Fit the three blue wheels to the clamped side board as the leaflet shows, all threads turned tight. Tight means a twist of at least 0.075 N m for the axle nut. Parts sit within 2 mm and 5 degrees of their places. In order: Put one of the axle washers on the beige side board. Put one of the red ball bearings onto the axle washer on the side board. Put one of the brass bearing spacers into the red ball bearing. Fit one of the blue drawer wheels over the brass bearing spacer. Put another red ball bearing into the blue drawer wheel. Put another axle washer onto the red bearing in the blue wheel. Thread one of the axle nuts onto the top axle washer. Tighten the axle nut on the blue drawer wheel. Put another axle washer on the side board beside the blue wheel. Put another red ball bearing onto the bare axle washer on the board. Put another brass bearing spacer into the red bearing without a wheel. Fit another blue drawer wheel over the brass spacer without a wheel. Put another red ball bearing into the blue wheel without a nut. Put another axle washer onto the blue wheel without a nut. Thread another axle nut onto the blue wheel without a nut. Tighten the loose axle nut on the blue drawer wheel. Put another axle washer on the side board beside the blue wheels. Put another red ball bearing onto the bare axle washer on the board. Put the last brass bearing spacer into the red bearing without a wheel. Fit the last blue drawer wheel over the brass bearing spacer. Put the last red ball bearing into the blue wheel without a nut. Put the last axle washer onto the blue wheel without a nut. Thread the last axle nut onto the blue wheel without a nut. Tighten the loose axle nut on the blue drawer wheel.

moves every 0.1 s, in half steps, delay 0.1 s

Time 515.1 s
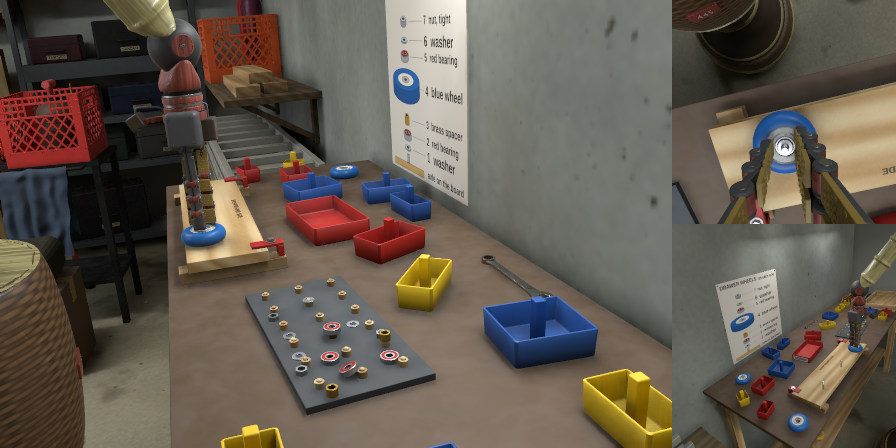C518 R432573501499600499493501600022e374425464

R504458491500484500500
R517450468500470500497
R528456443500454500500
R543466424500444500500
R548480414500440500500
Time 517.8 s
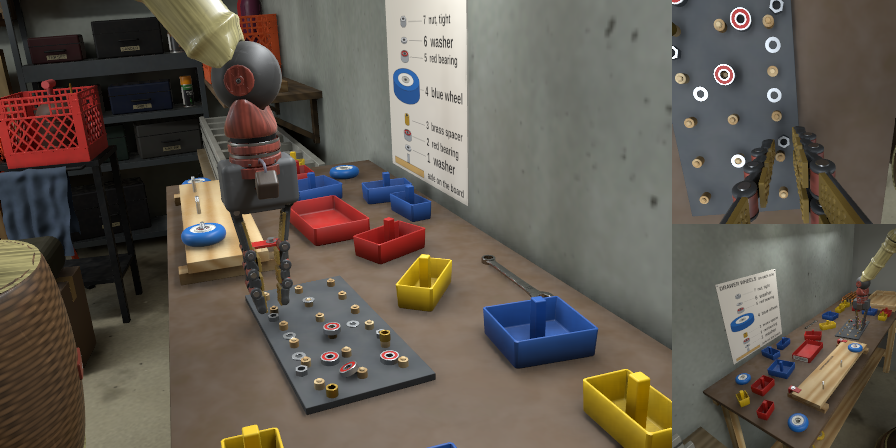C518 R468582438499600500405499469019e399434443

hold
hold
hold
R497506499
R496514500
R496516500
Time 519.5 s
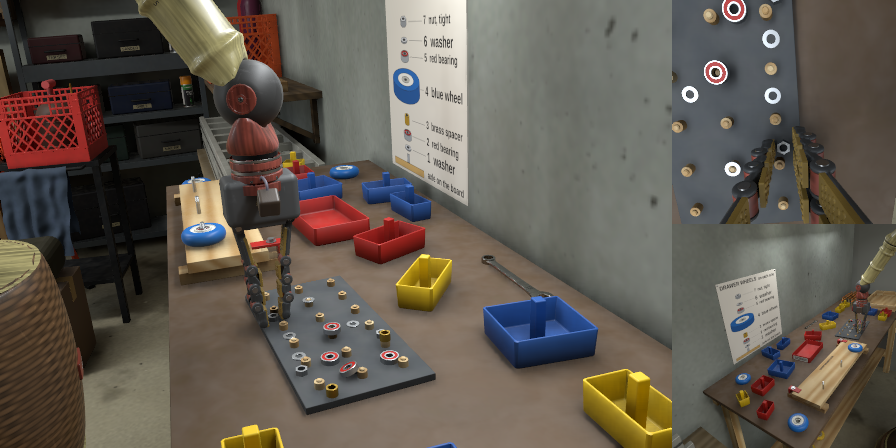C518 R468588439499600500405499469018e402437443

hold
hold
hold
R497496499499500498495
hold
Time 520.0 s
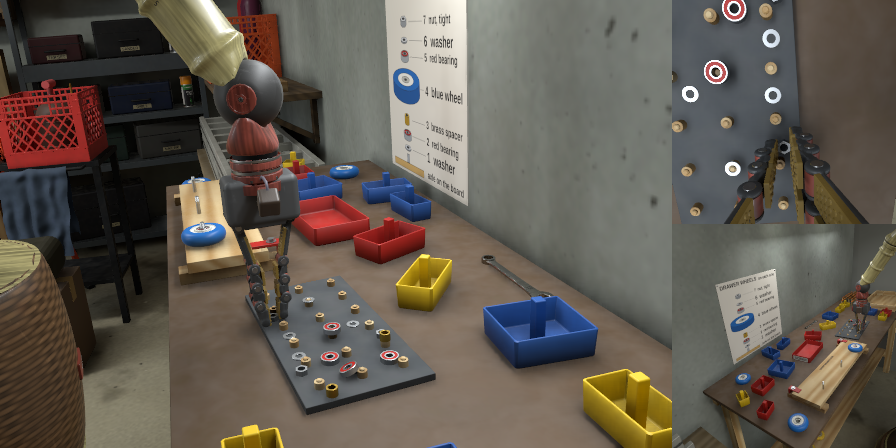C518 R468588439499600500405499469012e402437443

R498496501500500500500
hold
R498498501
hold
hold
R497476499
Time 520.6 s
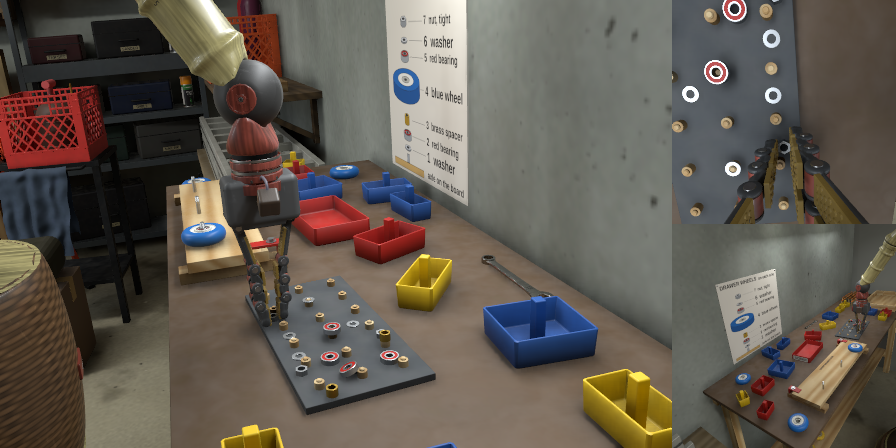C518 R468588439499600500405499469012e402437443

R498452501500498500500
R494428506500484500500
R488416516500468500500
R478418535500460500500
R467426557500456500500
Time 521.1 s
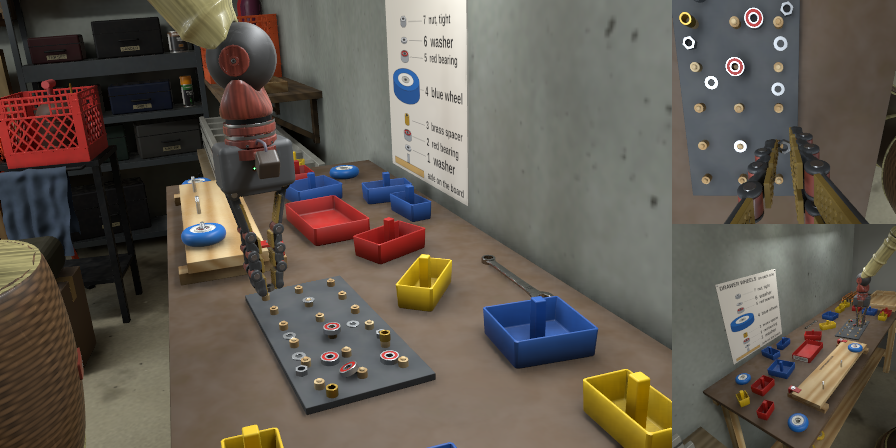C518 R467575440499600500409499458012e393430444

R456446574501454502500
R451464584501454502500
R446482589501454502500
R446492589501452502500
R446496589501452502500
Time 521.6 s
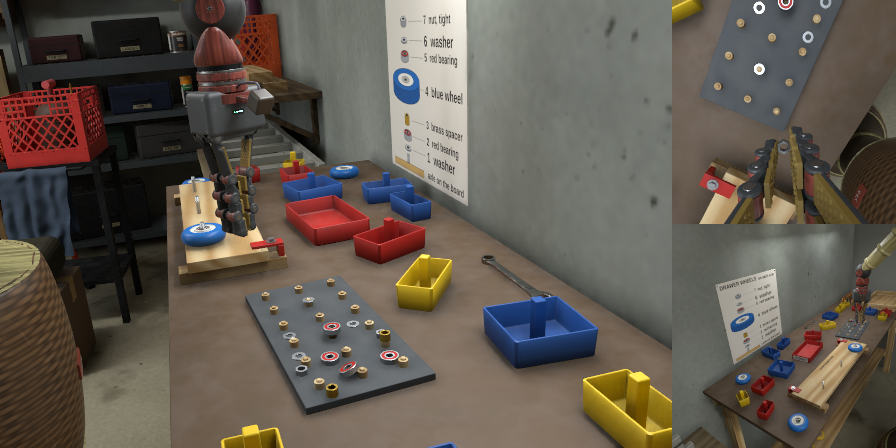C518 R456562459500600499434499425012e378424451

R446498589503454501500
R446500589503454501500
R444502588504454503500
R446504589504454503500
R449510585503456501500
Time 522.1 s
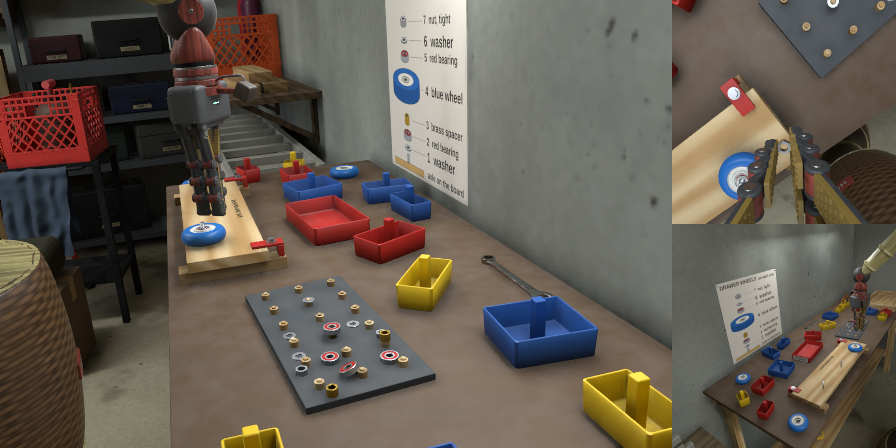C518 R442562483500600499471499404012e370422456

R455518572503460501500
R465526556503466501500
R479530532501476502500
R491528512501486502500
R498516501503494501500
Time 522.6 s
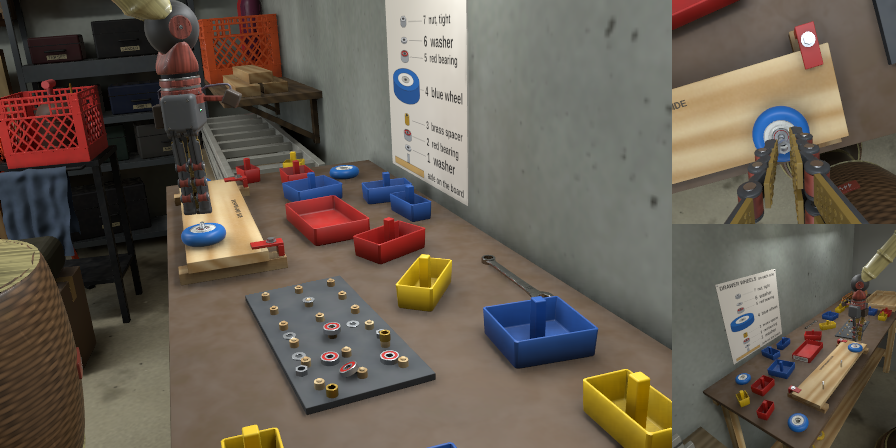C518 R432568501499600498504498400012e371424462

hold
hold
hold
hold
hold
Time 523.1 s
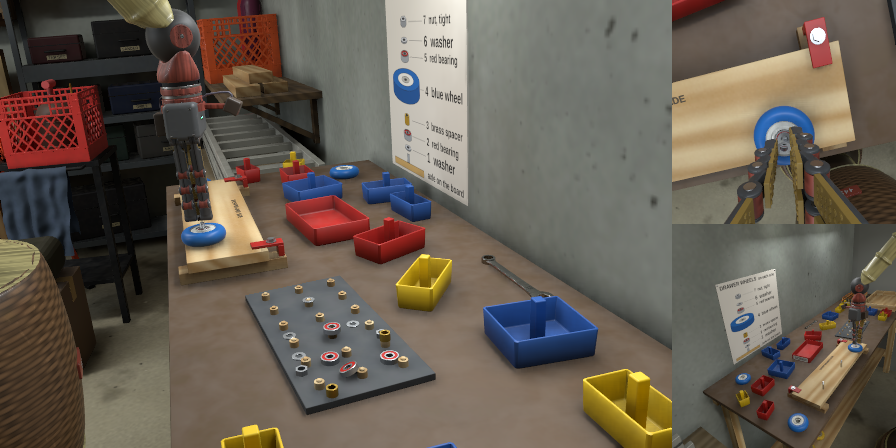C518 R432570501499600500507500400012e372424463

R500498496
R502498495
hold
hold
hold
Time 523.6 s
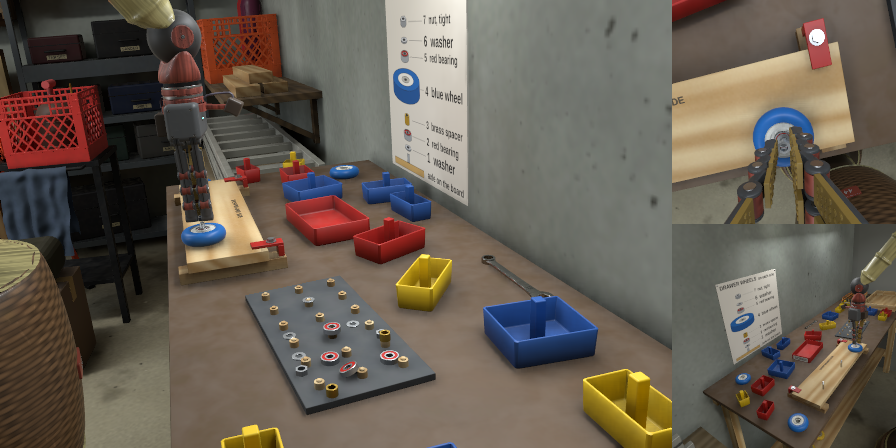C518 R433570501499600499507500400012e372424463

R496498497
R496500497
R499500498
R499500498
R499502498
R498504496
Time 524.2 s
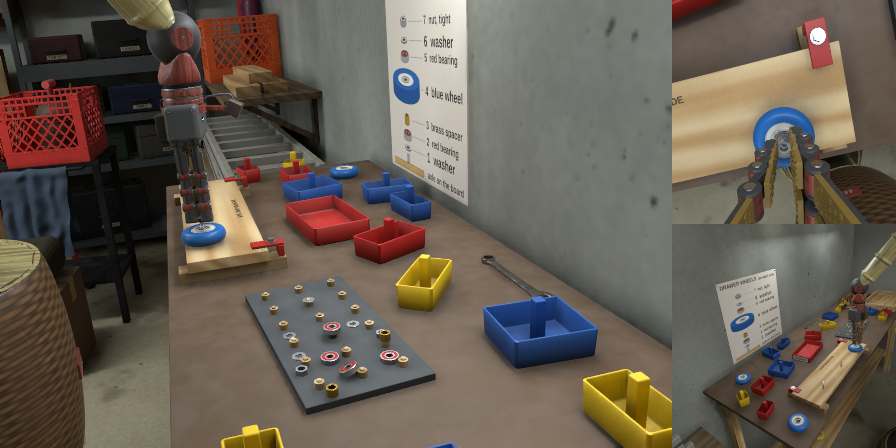C518 R432571501499600499507500400012e373425463

hold
hold
R499498498
hold
hold
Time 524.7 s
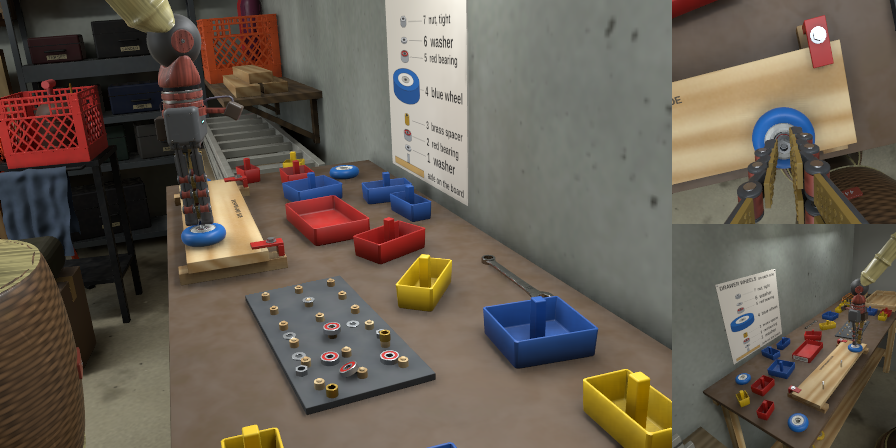C518 R432572501499600499507499400012e373425463

R499498498
R499500498
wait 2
R499500498500544500504
R499500498500588500500
R499500498500606500500
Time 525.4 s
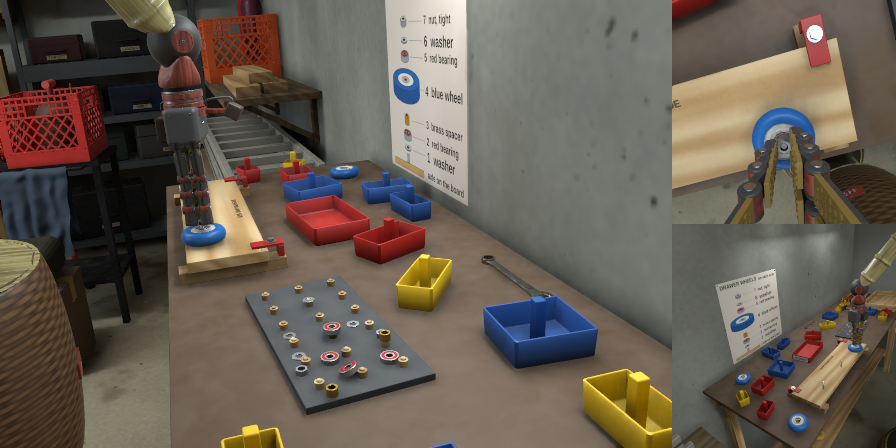C518 R432572501499600499495499400012e373425463

R499500498500606500500
R499500498500608500500
R499500498502608499500
R499500498502608499500
R499500498500608500500
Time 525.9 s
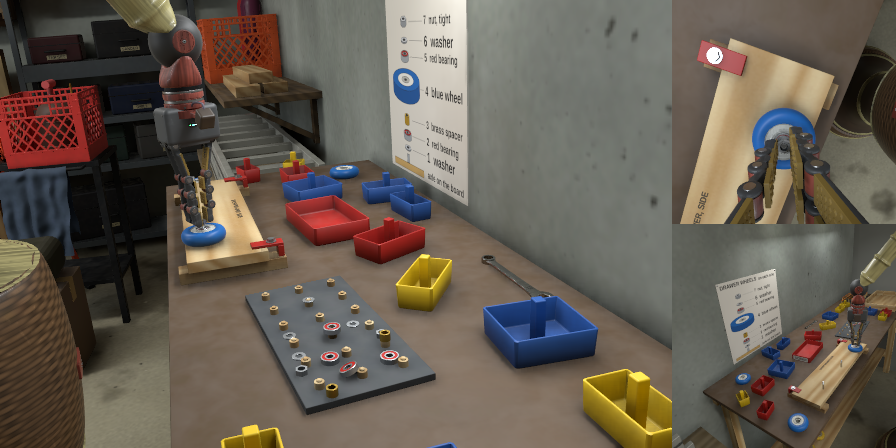C518 R433572501499600499415499448012e374425464

R499500498500608500500
R498500496500608500500
R498500496500608500500
R498500496500608500500
R498500496500608500500
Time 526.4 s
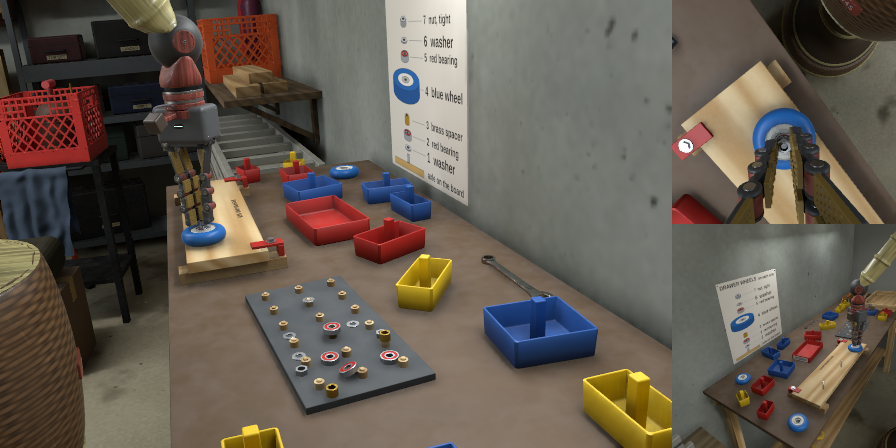C518 R433572501499600499409500542012e374425464

R498500496502608499500
R498500496502608499500
R498500496500608500500
R498500496500608500500
R496500497500608500500
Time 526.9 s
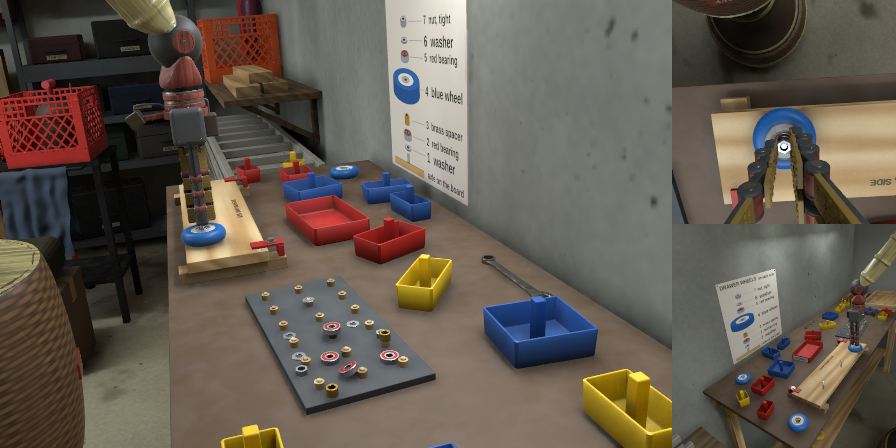C518 R433572501499600499485501599012e374425464

R496500497502608499500
R496500497502608499500
R496500497500608500500
R497500499500608500500
R497500499500608500500
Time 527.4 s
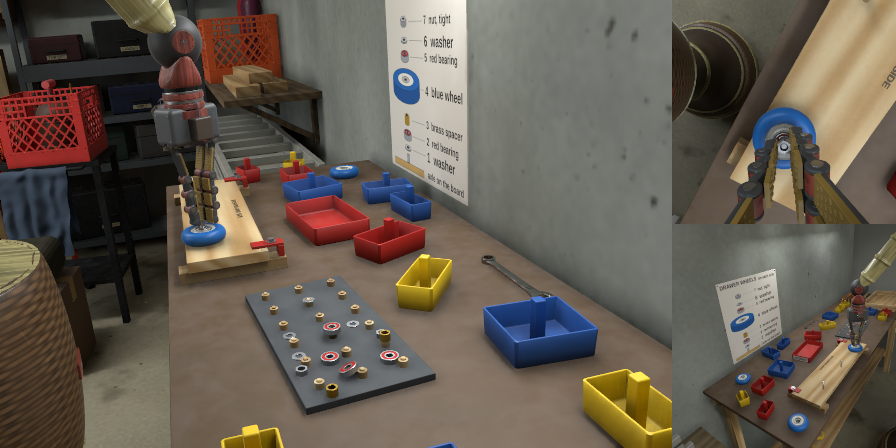C518 R433572501499600499574501567012e374425464

R497500499502608499500
R497500499502608499500
R497500499502608499500
R497500499500608500500
R497500499500602500500
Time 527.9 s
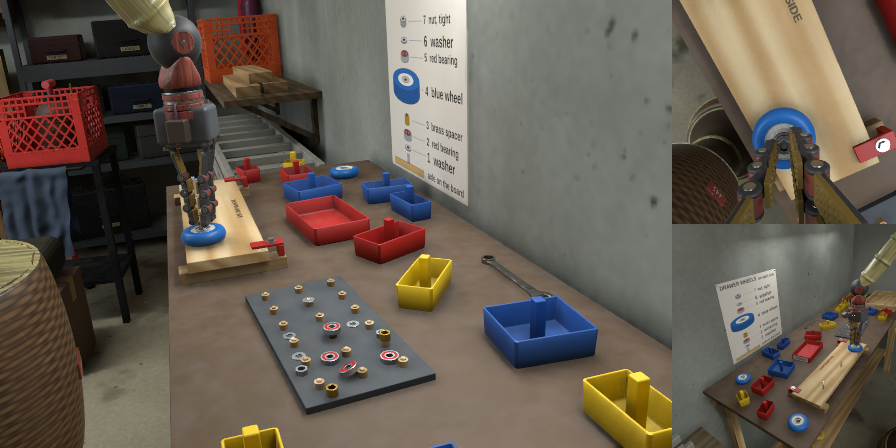C518 R433572501499600499597501475012e374425463

R499500498500566500500
hold
R499500498
hold
R499498498
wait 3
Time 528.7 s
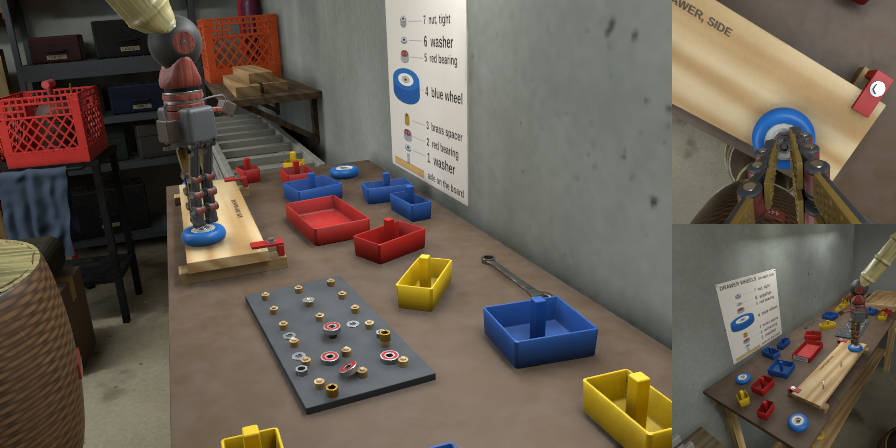C518 R432572501499600499574500433012e374425464

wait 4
R499498498500500500510
R499498498500500500508
R499500498
R499498498
R500498500502492499500
R499496498502454499500
R498496496500416500500
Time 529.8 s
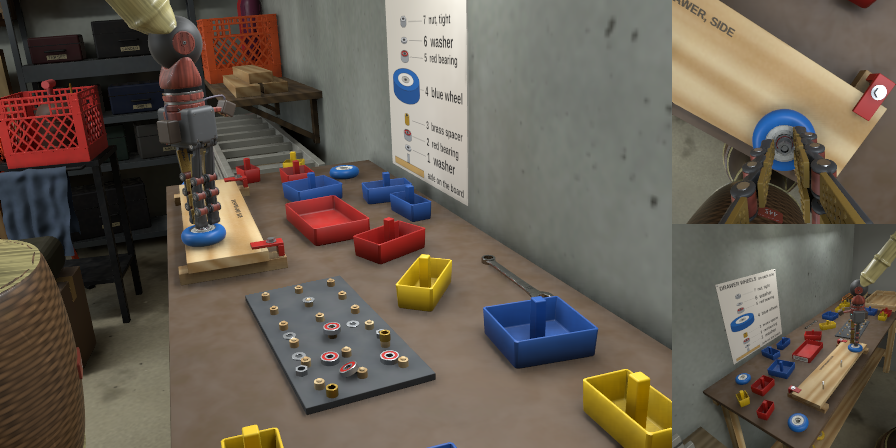C518 R433572501499600499578500437020e374425464

R498496496500398500500
R501498497501392502500
R501498497501390502500
R499496498500390500500
R498496496500392500500
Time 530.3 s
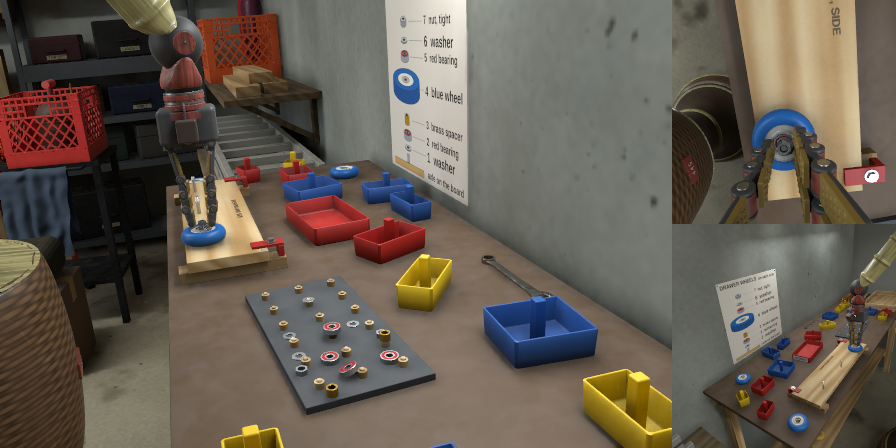C518 R433572501499600499596501528020e374425464

R498496496500392500500
R499498498500392500500
R499498498501390502500
R498498496501390502500
R501496497500392500500
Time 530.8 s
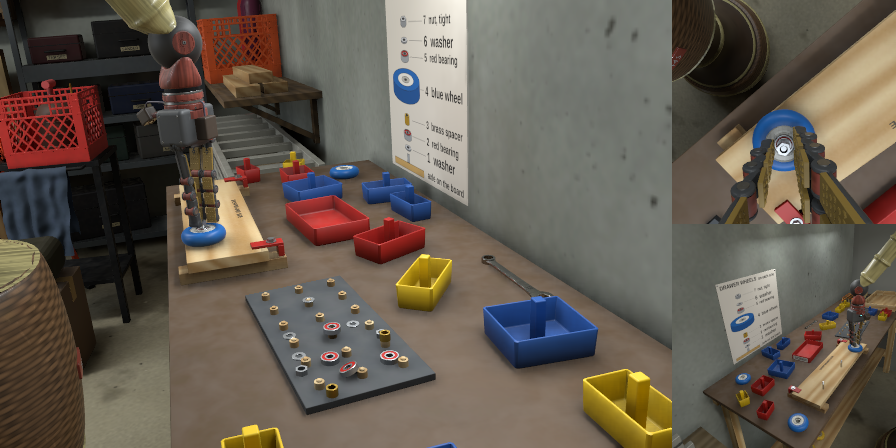C518 R433572501499600499528501596020e374425464

R499496498500392500500
R499496498500390500500
R498498496500390500500
R498498496500392500500
R498498496501392502500
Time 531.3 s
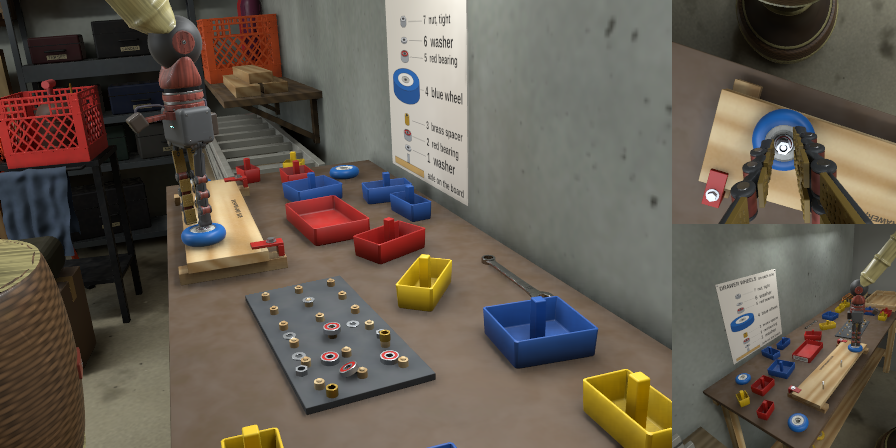C518 R433572501499600499434500575020e374425464

R499496498501392502500
R501496497500390500500
R499498498502390499500
R499498498502392499500
R498496496500392500500
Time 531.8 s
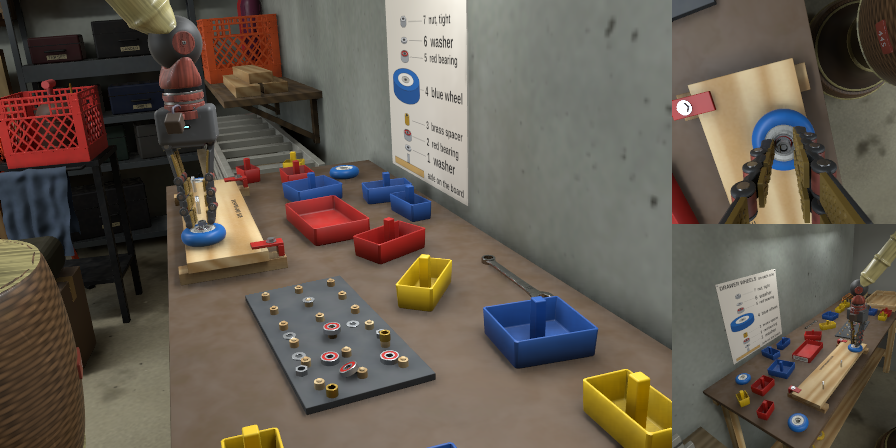C518 R433572501499600500401499484020e374425464

R498496496500390500500
R499498498500390500500
R499498498500392500500
R499496498500400500500
R499496498500436500500
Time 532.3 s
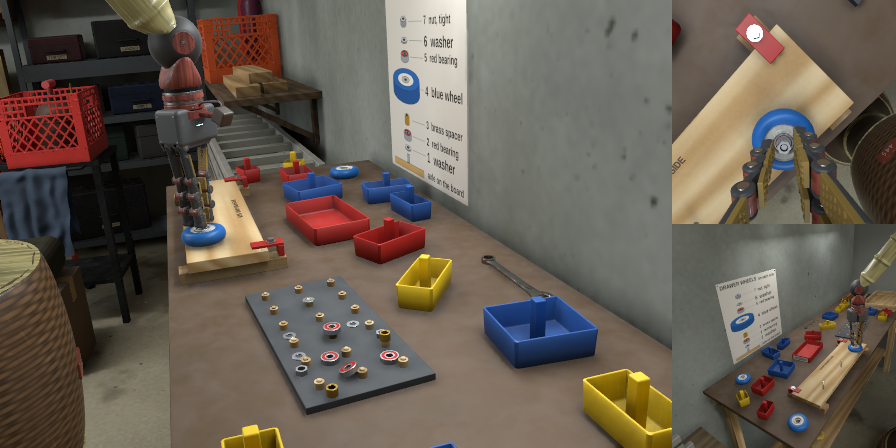C518 R433572501499600499460499408020e374425464

R498498496500476500500
R500498496
hold
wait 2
R499496498500500500488
R499496498500502500500
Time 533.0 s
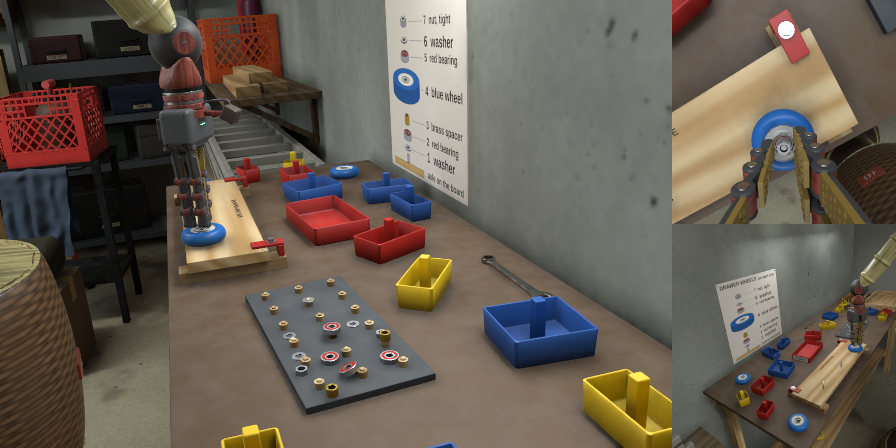C518 R433572501499600499478499402020e374425464

hold
R498498496502510499500
R498498496502546499500
R499498498500586500500
R499496498500604500500
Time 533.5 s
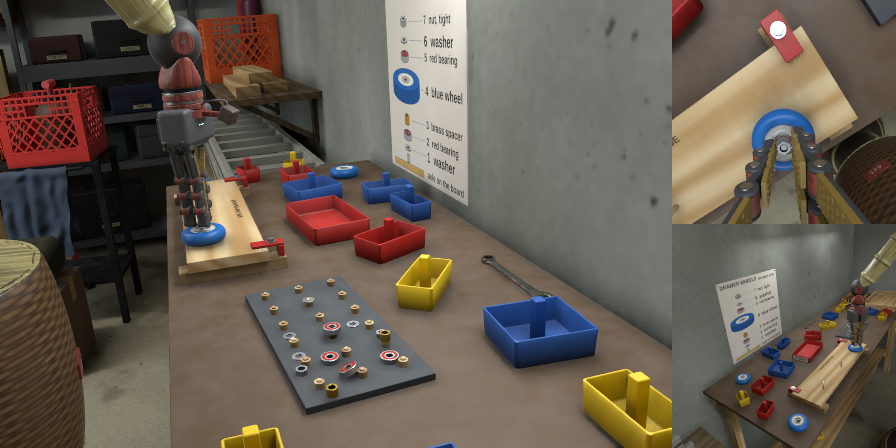C518 R433572501500600500464499407013e374425463

R498496496500608500500
R498496496500610500500
R498496496500610500500
R498496496500608500500
R496496497500608500500
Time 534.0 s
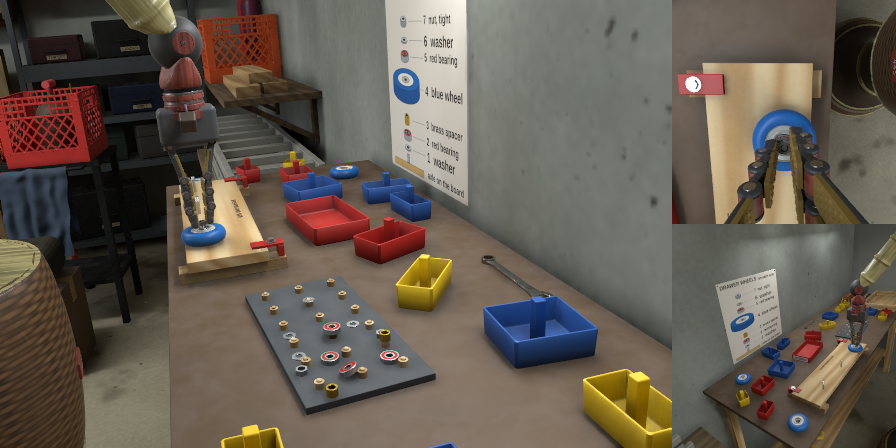C518 R433572501499600499402499479012e374425464

R496496497500610500500
R497496499500610500500
R497496499500608500500
R497496499502608499500
R497496499502610499500
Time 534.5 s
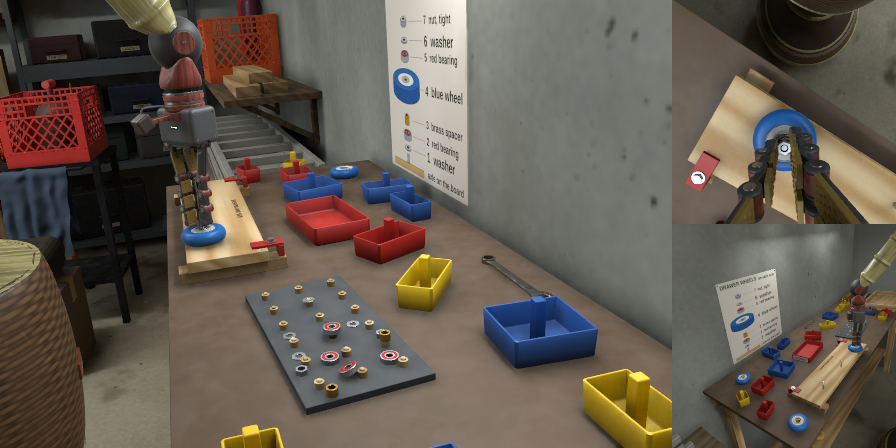C518 R433572501499600499430500571012e374425464

R497496499501610502500
R499496498501608502500
R497496499502608499500
R497496499502610499500
R499496498500610500500
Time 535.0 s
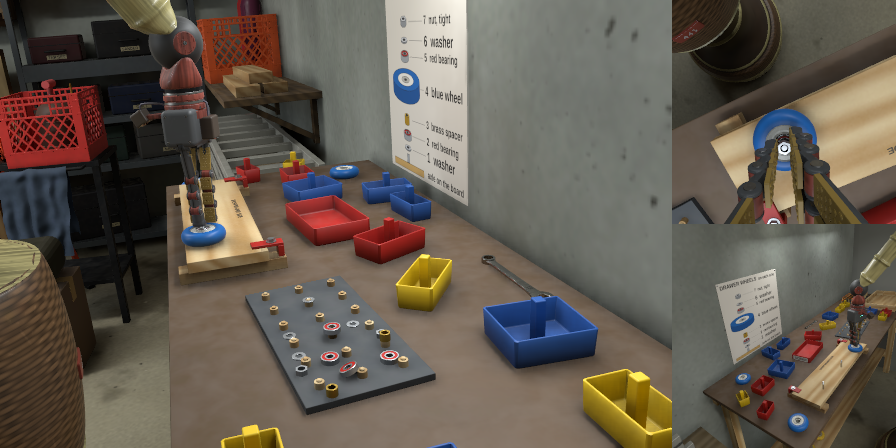C518 R433573501499600499523501597012e374425464

R499496498500608500500
R499496498500608500500
R499496498502608499500
R499496498502610499500
R499496498500610500500
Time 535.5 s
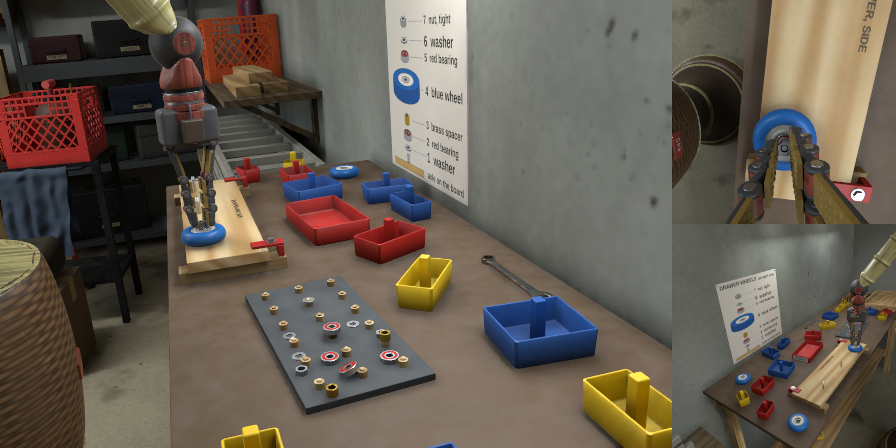C518 R433573501499600499594501533012e374425464

R499496498500608500500
R499496498499608498500
R499496498499602498500
R499496498500564500500
R499496498502524499500
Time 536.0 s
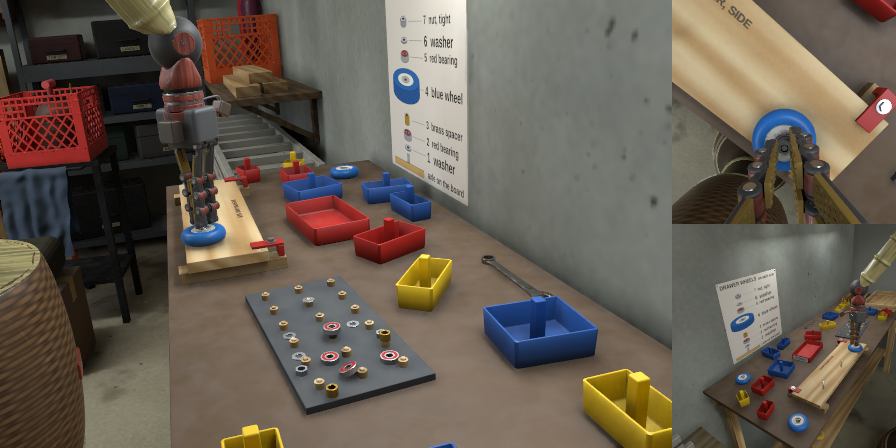C518 R433573501499600499580500439012e374425464

hold
R499496498500500500500
hold
hold
R498496496502498499510
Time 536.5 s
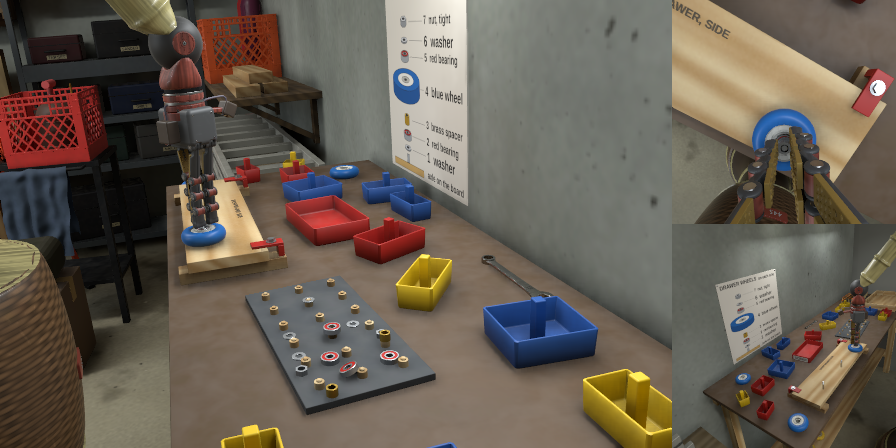C518 R433573501499600499573500431012e374425464

R498496496500498500508
hold
R499496498500492500500
R499498498502456499500
R498498496500416500500
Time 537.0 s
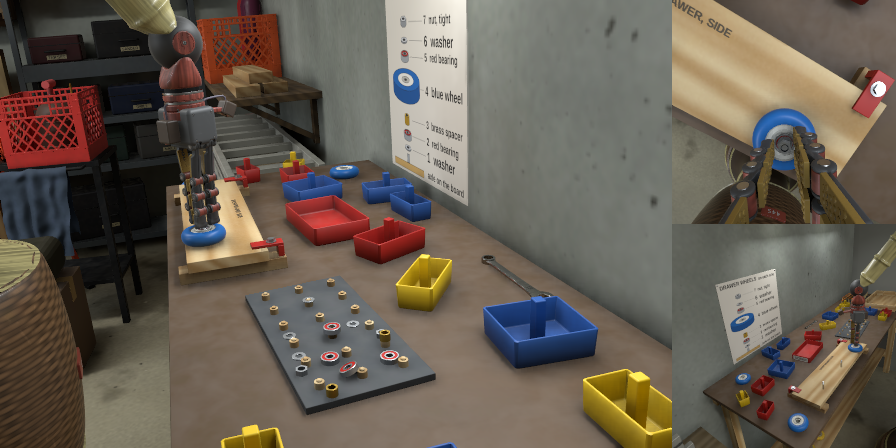C518 R433572501499600499575500433022e374425464

R498498496500396500500
R501498497500392500500
R501498497501392502500
R499496498501392502500
R498496496500392500500
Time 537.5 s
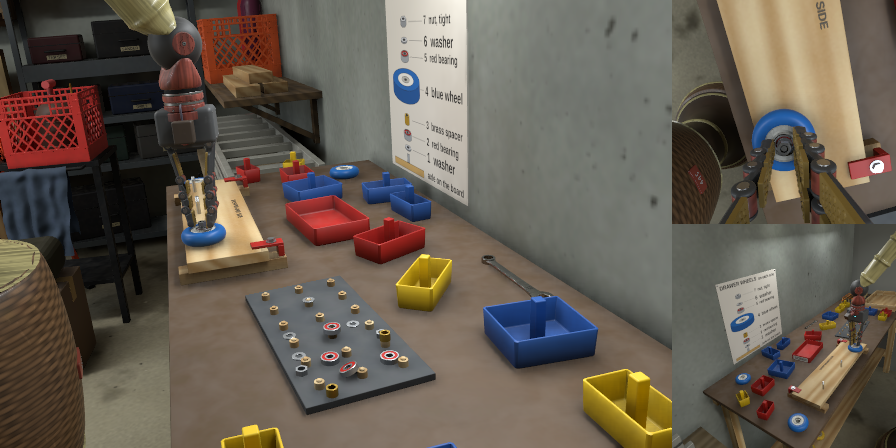C518 R433573501499600499599501516020e374425464

R498496496500390500500
R498496496500390500500
R499498498500392500500
R499498498500392500500
R499498498501390502500
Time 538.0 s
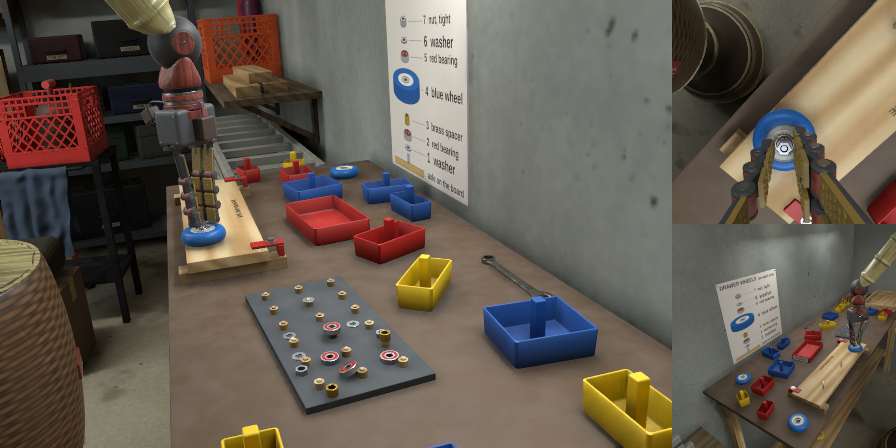C518 R432573501499600499539501592020e374425464

R501496497501390502500
R500496496500392500500
R498496496500392500500
R496498497500390500500
R499498498500390500500
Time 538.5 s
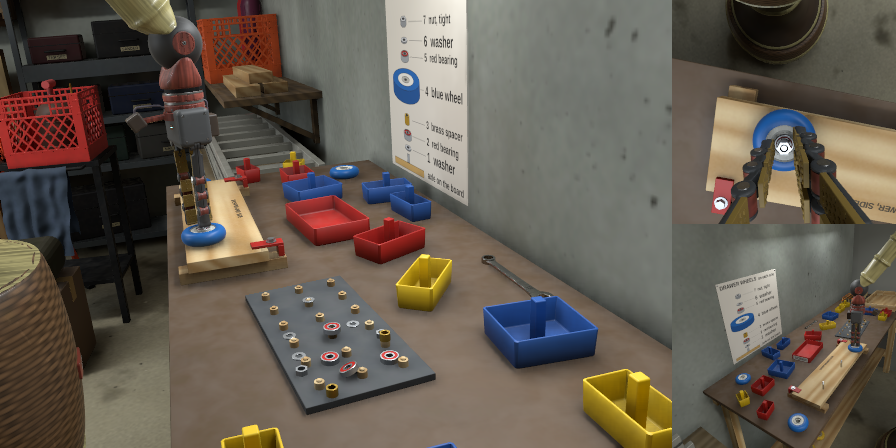C518 R433572501499600499443500582020e374425464

R501498497500392500500
R501496497501392502500
R499496498501392502500
R499496498502392499500
R498498496502390499500
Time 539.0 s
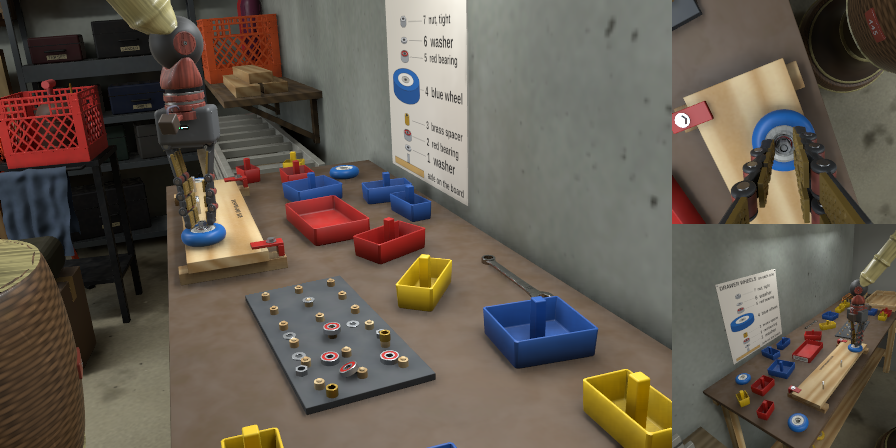C518 R433572501499600499400499496020e374425464

R498498496500390500500
R499498498500392500500
R499496498500392500500
R499496498500398500500
R499496498500434500500
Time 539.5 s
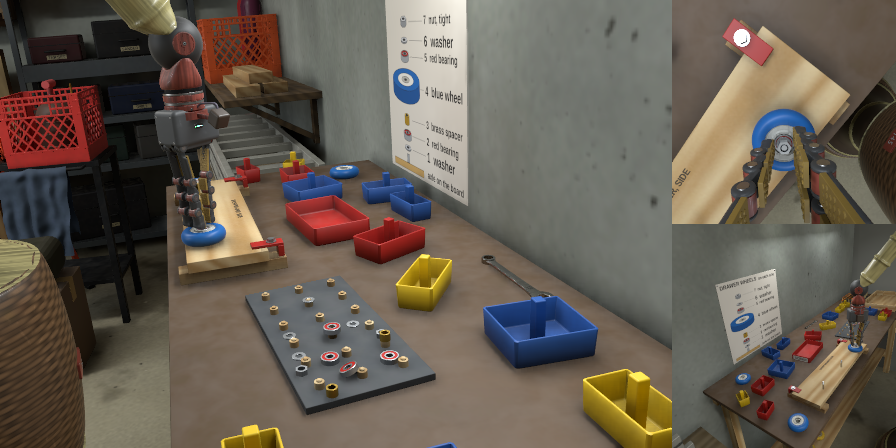C518 R433573501499600499450499413020e374425464

hold
hold
R498498496
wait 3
R498496496
hold
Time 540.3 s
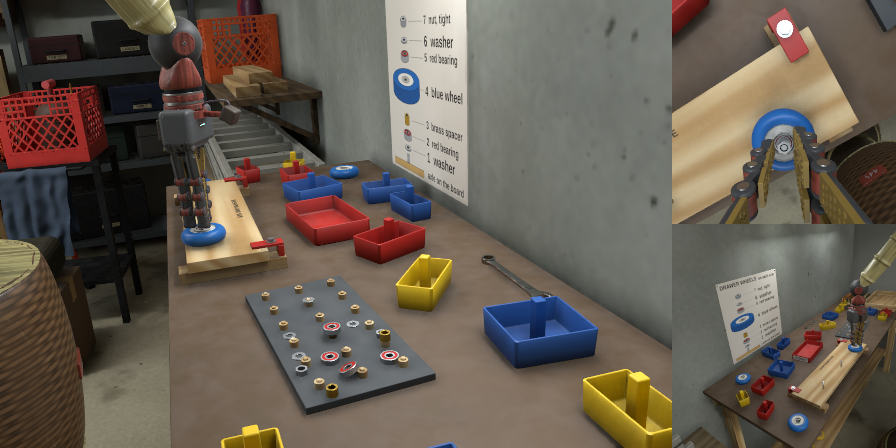C518 R433573501499600499477499403020e374425464

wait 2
R499498498500500500488
R499498498500502500500
hold
R498496496502510499500
R498496496502546499500
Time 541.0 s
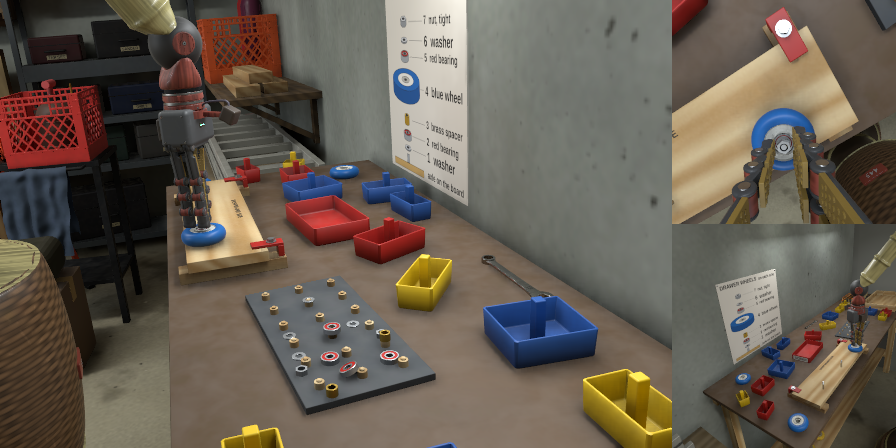C518 R432573501499600499476499403016e374425464

R498496496500586500500
R498496496500604500500
R497496495500608500500
R497496495500610500500
R497496495498610501500
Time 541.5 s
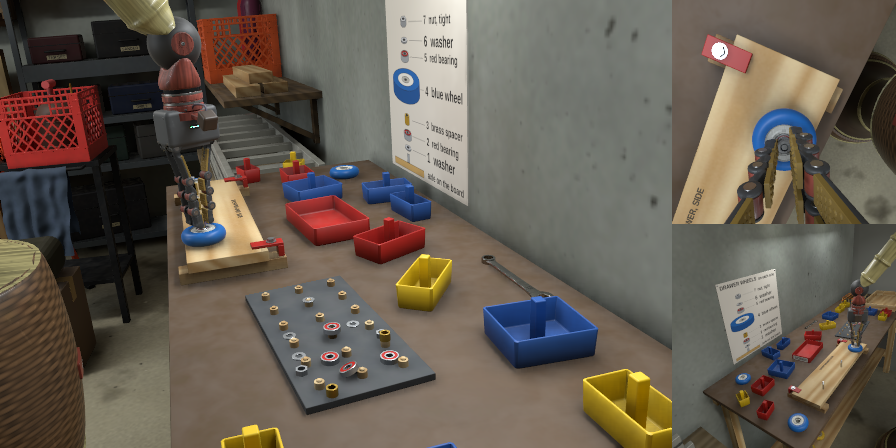C518 R433573501500600500418500443012e373425463

R497496495499608503500
R497496495501608502500
R495496496500610500500
R495496496498610501500
R495496496498608501500
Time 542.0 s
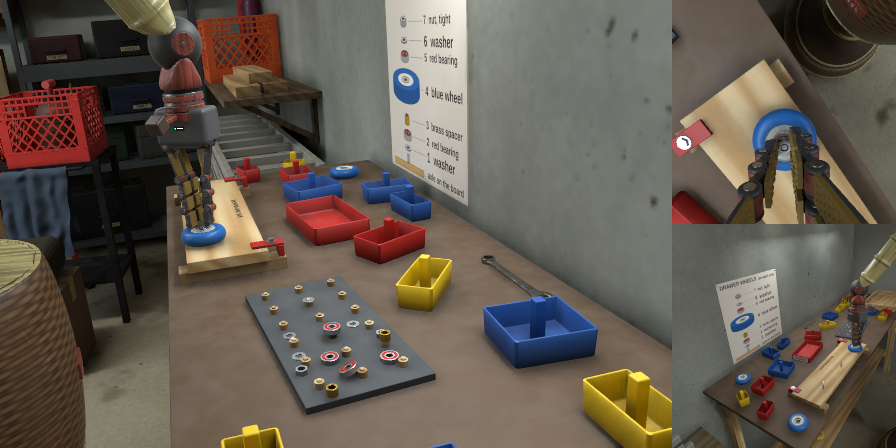C518 R433573501500600500408500539012e374425463

R495496496501608502500
R495496496501610502500
R495496496501610502500
R496496497500608500500
R495496498500608500500
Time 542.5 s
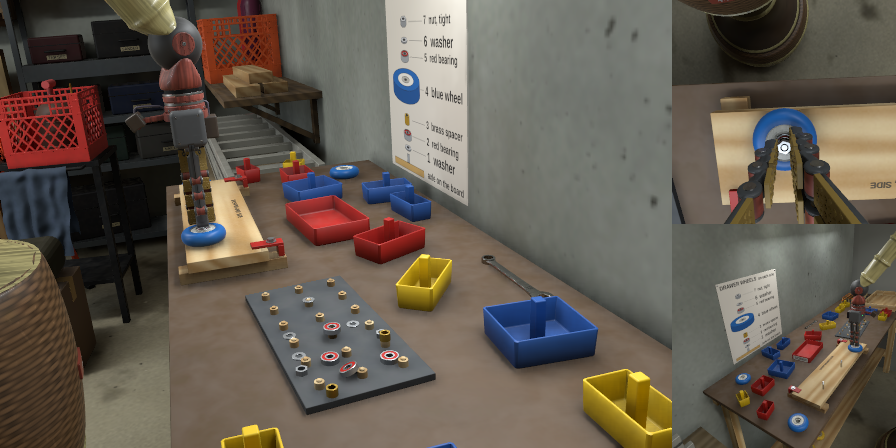C518 R433573501499600500484500599012e374425463

R495496498501610502500
R496496497501610502500
R497496499501608502500
R497496499500608500500
R497496499500608500500
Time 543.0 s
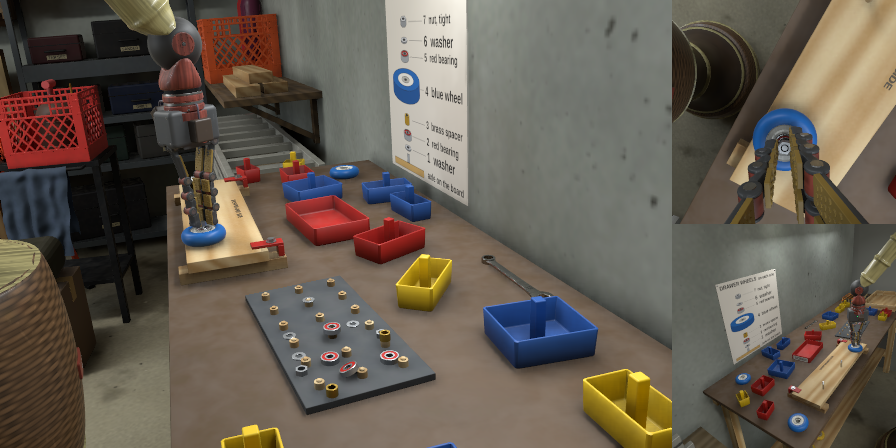C518 R433573501499600499574501567012e374425464

R499496498500610500500
R499496498502610499500
R498496496502608499500
R498496496500608500500
R498496496500602500500
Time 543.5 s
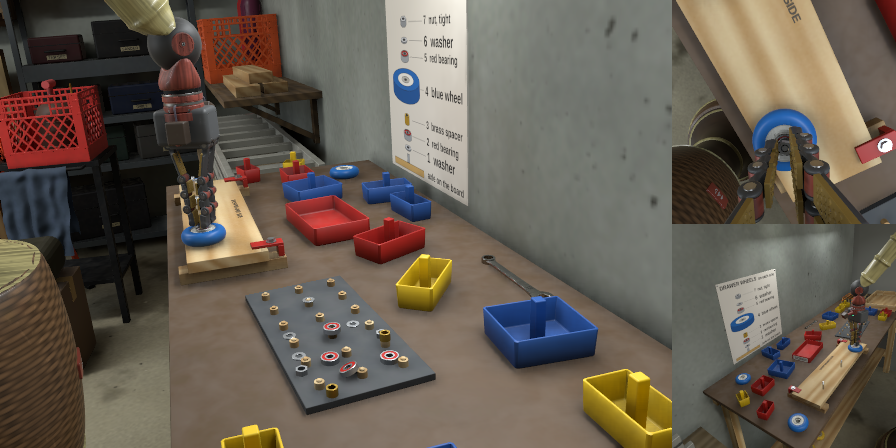C518 R432573501499600500596501473012e374425464

R498496496500564500500
R498496496500524500500
hold
hold
R498496496498498501510
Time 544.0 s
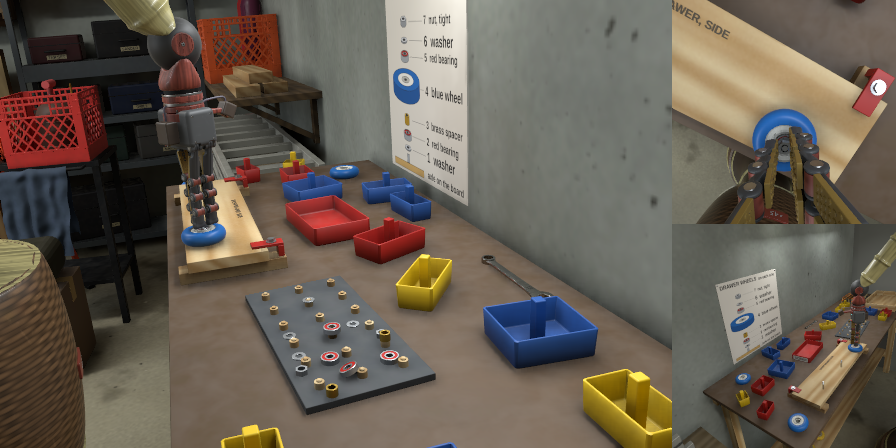C518 R432573501499600500572500431012e374425463

R498496496498496501509
hold
R498496496500490500500
R498496496502456499500
R499498498500416500500
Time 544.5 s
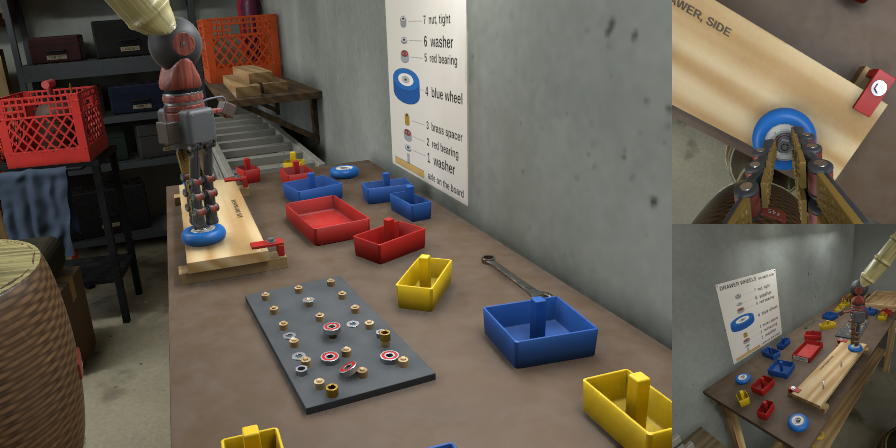C518 R432573501499600499575500433020e374425464

R501498497500396500500
R502498499500392500500
R499496498500392500500
R498496496500390500500
R498496496501390502500
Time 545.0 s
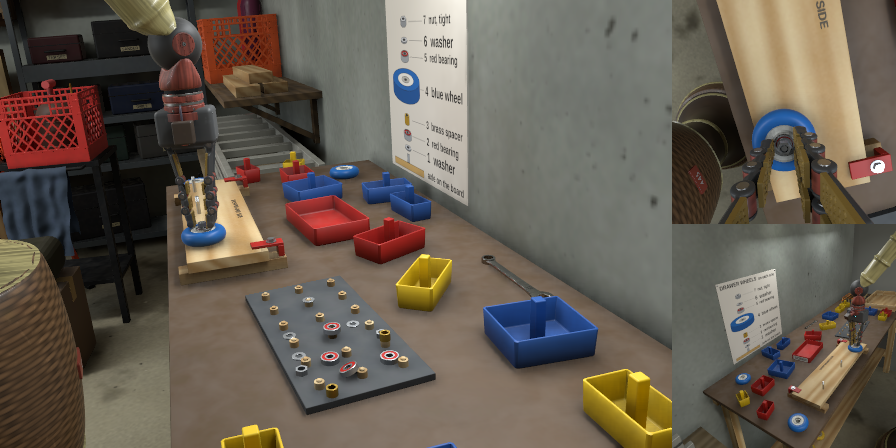C518 R432573501499600499599501516021e374425464

R498498496501392502500
R499498498500392500500
R499496498500392500500
R499496498500390500500
R501496497500390500500
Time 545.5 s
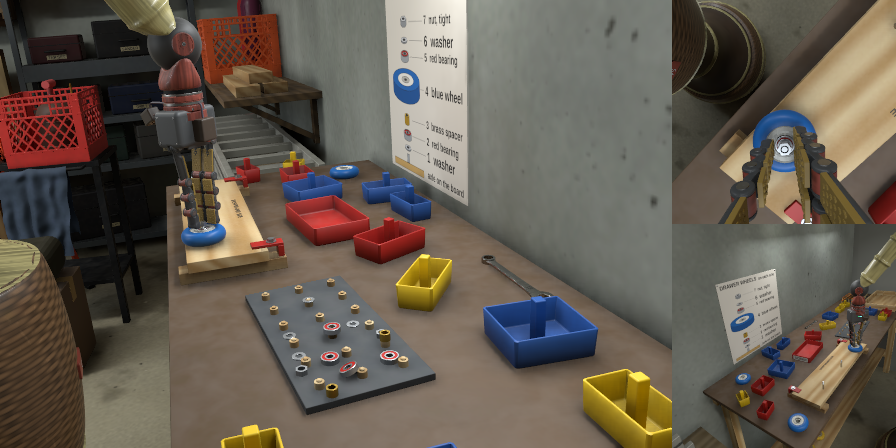C518 R432573501499600499539501592021e374425464

R500498496500392500500
R498498496501392502500
R498498496501390502500
R499496498500390500500
R499496498500392500500
